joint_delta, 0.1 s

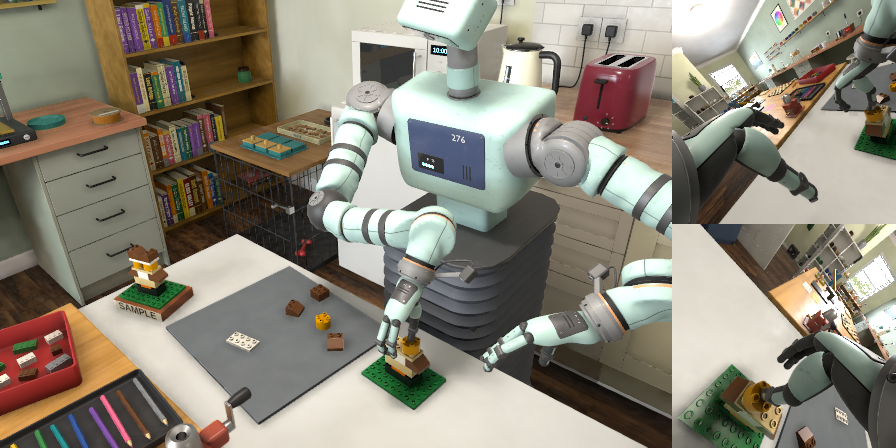R joints 74 -1 -60 84 64 -128 127, 463 152 112, 0 0 -100, 100 -3 0, 40, tips 13 13 105, 18 65 106, 4 65 105. L joints 5 74 13 109 125 -63 -2, 465 357 200, 10 -39 -91, -82 48 -30, 81, tips 13 10 103, 18 -89 104, 3 -90 105. Torso joints 194. Base. Camera 1036 581 739, -62 -62 -48, -69 72 -5

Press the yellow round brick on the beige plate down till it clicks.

R496501492494488518493501t500500500i500500500m500500500 L502499498498500499499500t500500500i500500500m500500500 B500500500
